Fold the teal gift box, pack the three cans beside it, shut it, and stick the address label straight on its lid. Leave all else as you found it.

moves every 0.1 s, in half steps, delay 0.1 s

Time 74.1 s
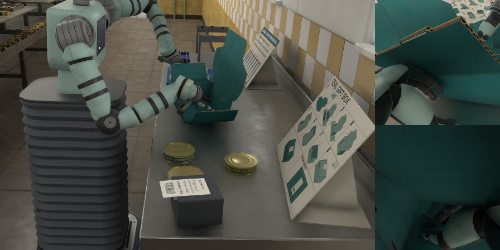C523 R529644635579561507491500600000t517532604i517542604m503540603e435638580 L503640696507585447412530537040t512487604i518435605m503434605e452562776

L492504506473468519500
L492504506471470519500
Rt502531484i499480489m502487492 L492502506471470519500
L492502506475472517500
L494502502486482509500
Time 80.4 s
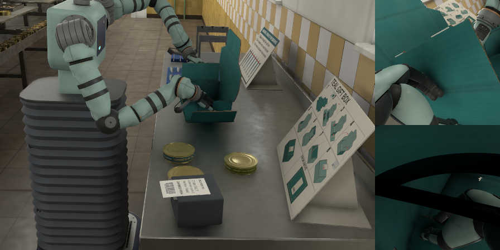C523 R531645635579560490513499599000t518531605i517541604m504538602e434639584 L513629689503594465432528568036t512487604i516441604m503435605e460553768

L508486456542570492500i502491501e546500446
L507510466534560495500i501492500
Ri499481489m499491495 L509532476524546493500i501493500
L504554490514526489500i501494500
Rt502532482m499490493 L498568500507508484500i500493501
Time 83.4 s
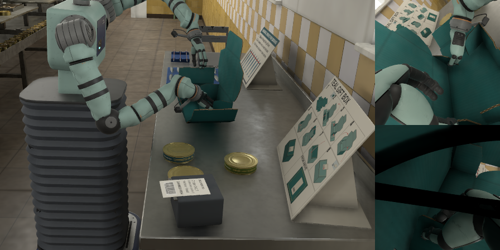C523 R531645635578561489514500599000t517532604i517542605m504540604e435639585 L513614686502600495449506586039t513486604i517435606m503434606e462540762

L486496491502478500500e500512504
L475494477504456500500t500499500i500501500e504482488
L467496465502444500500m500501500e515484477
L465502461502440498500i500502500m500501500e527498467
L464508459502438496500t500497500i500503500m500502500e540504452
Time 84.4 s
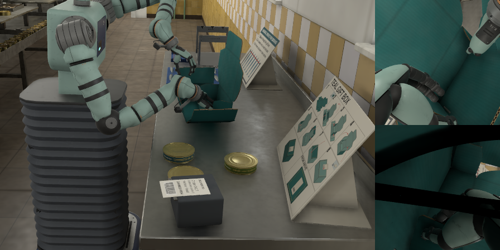C523 R531645635578561489514500599000t517532604i517542604m504540603e435640585 L498620671506600501401506512033t513483604i518438606m503437605e475544743

Rm501487490 L469542483500460496500
L486516493500484500500
L496502502
hold
L498498502502500500500
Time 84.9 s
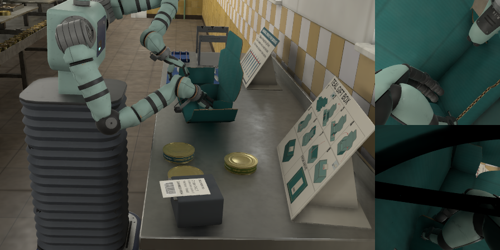C523 R531645635578561489514500599000t517532604i517542604m503540603e435640585 L493627668508600502401508488034t513484604i518437606m503437605e480546726

L498498500
L496508498t500496500i500505500m500505500
L490532496498496502500t500495500i500506500
Rt505531484 L490548496i500506500m500506500
L496550498t500496500i500505500m500505500
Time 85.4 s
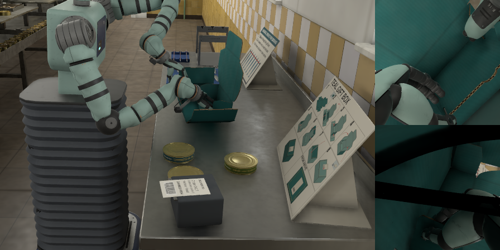C523 R531645635578561489514500599000t517532604i517542604m503540603e435640585 L492632667507600502401507486026t513481604i518442606m503442606e481549724

L500540500t500496500
L500520502t500498500i500501500m500501500
Lt500496499i500504499m500502499
Lt500499500i500501500m500500499
Rm502486489 Lt500496500i500504500m500504500
Li500504500m500504500
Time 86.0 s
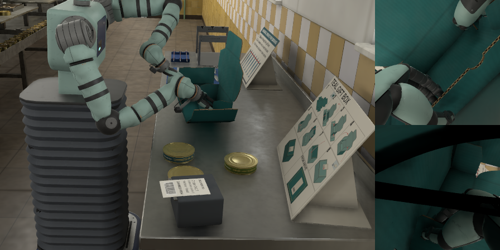C523 R531645635578561489514500599000t517532605i517542604m503540603e435640585 L492639668507600502401507486016t513476604i518447605m503446605e483556723

Lt500496500i500505500m500504500
Lt500496500i500505500m500505500
Lt500496500i500505500m500504500
Lt500496500i500506500m500505500
Lt500496500i500505500m500505500
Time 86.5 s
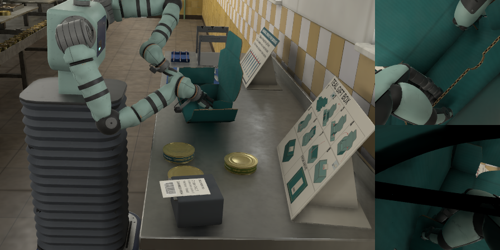C523 R531645635578561489514500599000t517532605i517542604m503540603e435640585 L492639668507600502401507486005t513471604i518453606m503453605e483556723

Lt500496500i500502499m500504500
Lt500496498i499504498m500500499
Lt501489496i499506497m500501498
Lt502484494i499510497m500503498
hold
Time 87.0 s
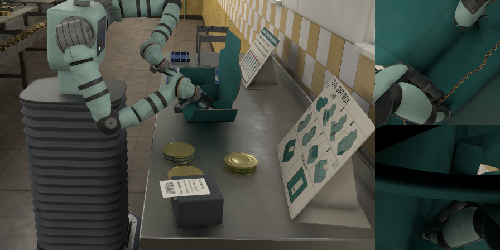C523 R531645635579561489514500599000t517532605i517542604m503540603e435640585 L492639668507600502401507486000t513469604i517457605m503456605e483556723

Li499510496
hold
Li499509496
Li499508497
hold
R500498500502500504500t504527487i499484491m501487490 L498498500
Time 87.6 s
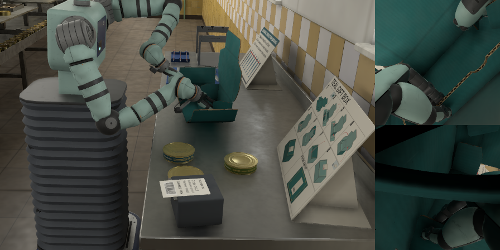C523 R531645635579561489514500599000t517532605i517542604m503540603e434640585 L492639668507600502401507486000t512469605i517459605m503457604e483556723

R502498500503500518500t504522490i499487493m501488491 L498500500
R504496500505500528500t503520492i499489495m501490493 L500502500
R504496500505500532500t502519493i499490496m501491494
R504498498505498534500t502518493i500491496m500492495 L502500500
R502498494505496534500t503517493i501492496m501493495 L506498500
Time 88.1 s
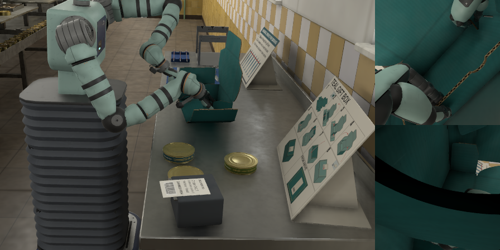C523 R531645635566574491514500599000t517531605i516542604m504539602e441637585 L492639668507600502401507486000t512469604i517458605m503457604e483556723

R500498488503492530500m501494496 L508496502
R499498484503488524500t502516494m500494497e526474491 L512496502
R495498482503486518500m501495498 L514496503t503484494
R493498480502486510500t501515495i500493497 L514494503
R491500478500486506500m500495497 L514496501
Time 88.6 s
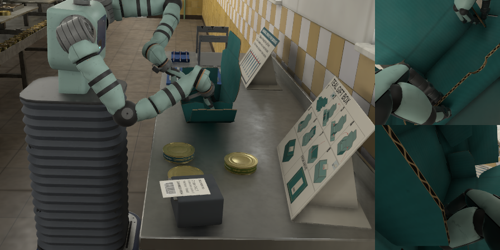C523 R531645632546589498505499600000t517531605i517542604m504538602e450630582 L495639668507600502401507486000t512469604i517458605m503457604e482556724

R493500478500484502500 L512496500
R495500478500484498500 L508496500
R497500480500486492500i499492497
R497502484503490484500
R496502490503494476500
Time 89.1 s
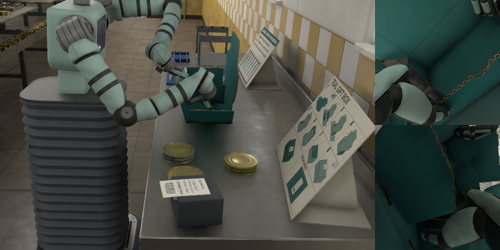C523 R530645626546589504491500600000t517531605i517542605m504538602e450628577 L498639668507600502401507486000t512469604i517459605m503456605e482556726

R494502494503498470500
R494502498505500466500
R494504500505500464500e449534518
R494504500503500466500
R494508500503502470500t496515494m499499500
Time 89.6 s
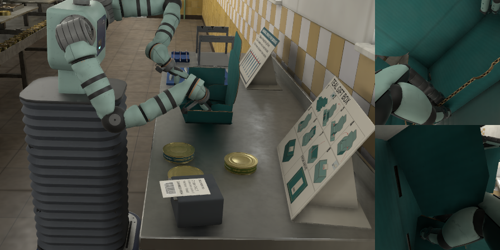C523 R529645625567573509487499599000t519532605i516543605m505540603e440635577 L498639668507600502401508486000t512469604i517459605m503455605e482556725

hold
R496514498
R496514500503500486500
R496514500 Lt505484493i500507497
hold
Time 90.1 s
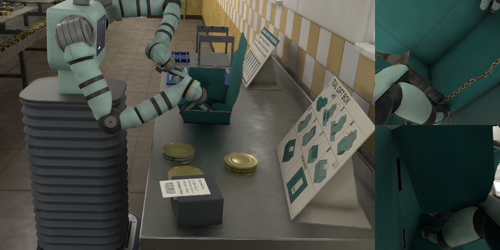C523 R529644625572569509487500599000t519534604i516544605m503541604e438636578 L498639668507600502401507486000t511469604i517459605m503455605e482556726

hold
R498510500502500498500
R498506500499500514500
R500506502499502520500 Li500505498
R502506504499502524500e530482503
R502506502497500528500
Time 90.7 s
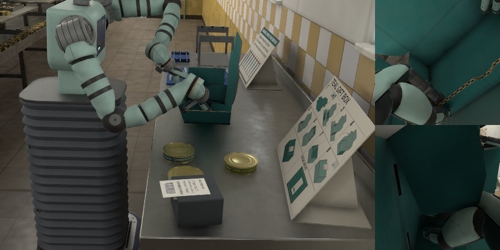C523 R529645624562578508488500599000t517534604i516544605m503541604e442634576 L498639668507600502401507486000t512470604i517459605m503456605e482556726

R500506502497500528500
R500506502497500522500
R502506500497500514500
R500504500498500508500t499513495
hold
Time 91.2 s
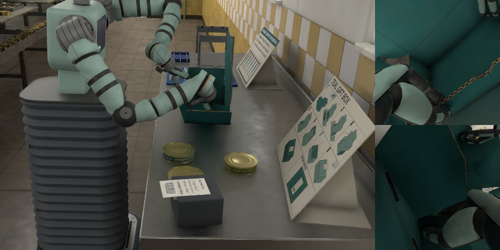C523 R529647625543590505488500599000t517534604i516545606m503540604e451628576 L498639668507600502401507486000t512470604i517459605m503456605e482556725

L504496500500504500500
L512496500500510500500
L514496501500514500500
L516494501500514500500
L516494499500514500500
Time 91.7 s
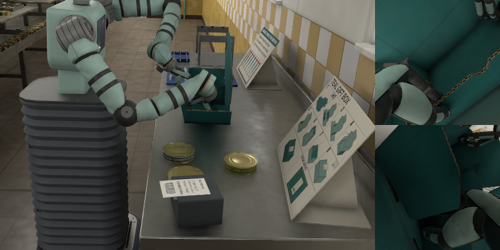C523 R529647624542591505488500599000t517534604i516545606m503540604e451627576 L500638668507600501401507493000t512469604i517459605m503457604e482556728

Rt500513495i501489495 L514494497500512500500
L508496496500508500500
Lm500501500
hold
hold
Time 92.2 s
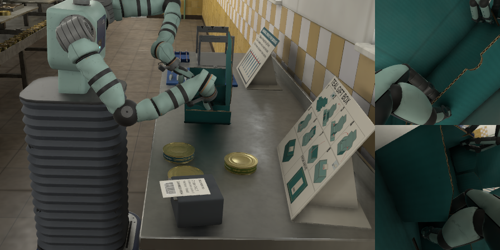C523 R529647624542591505488500599000t518533604i519544605m503540603e451627576 L503638668507600501400507502000t512469604i517459605m503457605e481556731

R494506502503500484500m501500500
R492506502505500470500
R492508500505500464500t496514495i498491496m500499499e447538514
R492510500505500462500e443538518 Lt505483494
R490512498503500464500e445534516
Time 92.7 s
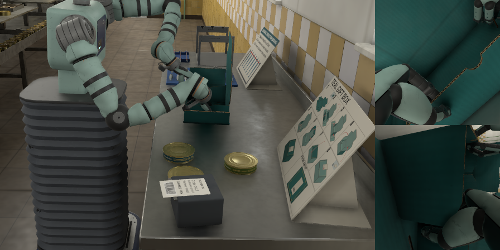C523 R529647625557582507488499599000t519534604i519545606m504540604e444632577 L503638668507600501400507502000t512469604i517458605m503457605e481556731

R492514498503500466500e445532516
R494514498505502468500
R494512498507502470500
R494512500507502470500
R494512500507502472500 Lt503488496i500505498
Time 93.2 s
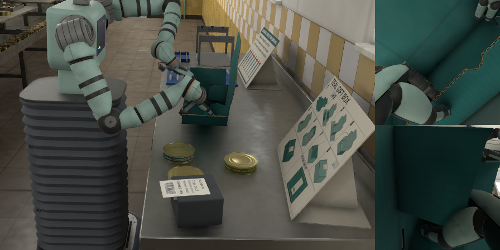C523 R529644624572569508488501599000t522534603i518545605m503540603e438636578 L503638668507600501400507502000t513468604i517458605m503456605e481556731

R492514500507500476500 Lt501496499i500502500m500501500
Lt500501500i500499500m500499500
Lt500501500i500498501m500498500
Lt501501500i500497501m500497500
Lt501501500i500496501m500497500
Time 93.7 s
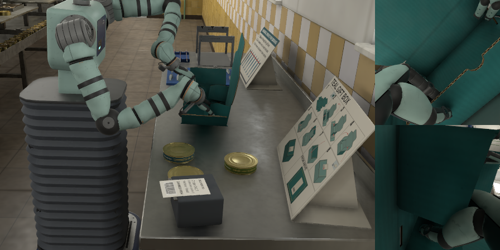C523 R529644624575566508488502599000t522534603i518545605m503540603e436637578 L503638668507600501400507502001t512471604i518458605m503456605e481556731

Lt501505500i499492500m500493500
Lt500512500i500485500m500489500
Lm500489500
Lt500505500
Lt500499500i500497499
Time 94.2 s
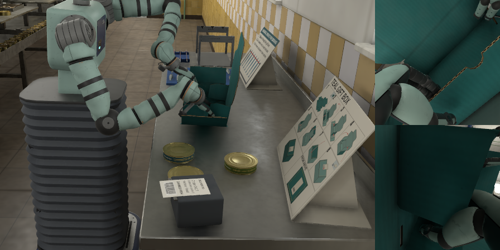C523 R529644624575565509487501599000t522534603i518545605m503540603e436637578 L503638668507600501400507502025t513481605i517443606m503443605e481556731

Lt500498500
Lt500499500
Lm501500500
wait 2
R494516502506504488500 L500468500t500502500i500498500m500498500
R496516502506506492500 L502438502498502502500t500503500i500497500m500497500
R496514502504504492500 L509426520490516508500t500506500i500494500m500495500
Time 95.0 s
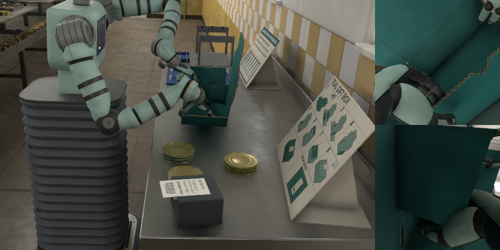C523 R529644624574567508489501599000t522534603i518545605m503540603e436637578 L503633668507600501400507502027t513481605i517441605m504440605e481554732

R496512502504504494500 L522424541480530509500t500503500i500498500m500498500e446458612
R498512504504506496500 L532430559472532507500t500504500i500496500m500496500e429472625
R498512502504506496500 L535440571468524505500
L539452578464516503500
R498510500502502492500 L541462582462510501500
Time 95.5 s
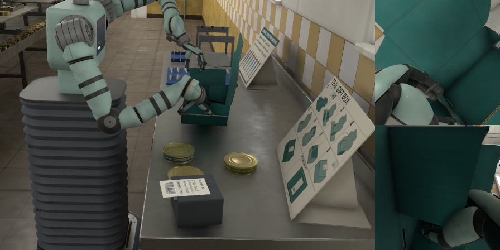C523 R528644624570571506492500600000t520535603i518545605m503541603e437636579 L510615681499597477403504523038t513486605i517435605m504435605e466545758

L535482587458506502500
L525502589456504502500
L519516575462500501500
L518522555468498501500
L514526547472498501500
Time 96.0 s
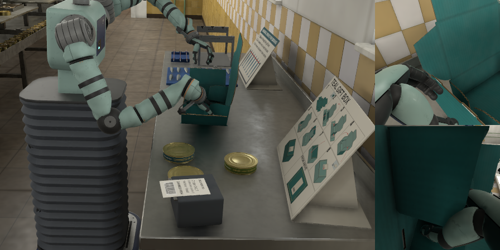C523 R528644624570571505492501600000t520535603i518545605m503541603e437636579 L519614702496582443403511523039t513487605i517435605m504434605e449547775

L504542540472498501500
L501570518472498503500
L498586498474498505500
L497588484478496505500
L495578474484494503500e491602478
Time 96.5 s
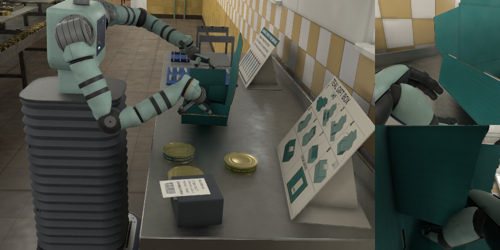C523 R529644624570571505492501600000t520535604i518545605m503541603e437636579 L520631708494565424402512518039t513487605i517435605m504434605e441580781

L495564466490496504500e497578476
L497542470e505544480
L499518482e504516490
L498502494e502504498
hold
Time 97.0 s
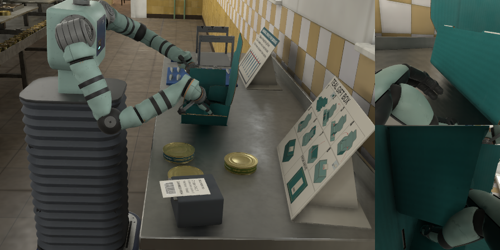C523 R529644624570571505492501600000t520535604i518545605m503541603e437637579 L520643702494560420402511515039t513487605i517435605m504434605e441597777

hold
hold
hold
L500498496
hold
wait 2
